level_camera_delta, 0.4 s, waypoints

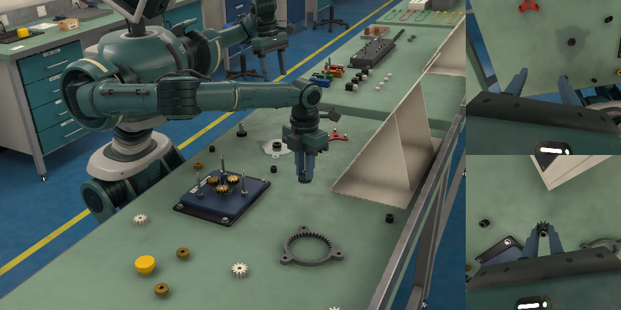R 142 600 1028, 1 100 0, 62 -1 -78, 20. L 103 479 1445, 13 98 -16, -79 0 -62, 61. Base. Camera 669, -3 46 89, 100 6 0

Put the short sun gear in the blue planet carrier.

R486449501500498499495 L500500500
